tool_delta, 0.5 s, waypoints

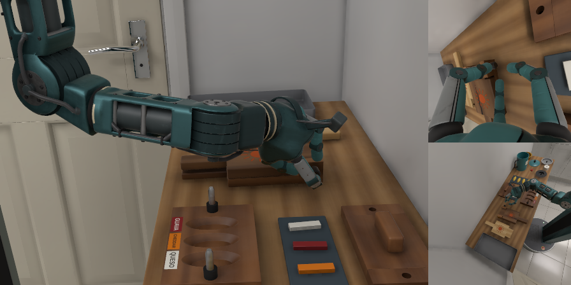R 135 393 773, 45 77 45, -62 63 -47, 33, tips 0 -25 153, 21 12 153, -21 12 153. Base. Camera 453, -2 40 91, 100 5 0

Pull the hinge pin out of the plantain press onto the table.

R496496546500500500501t500500500i500500500m500500500 B500500500
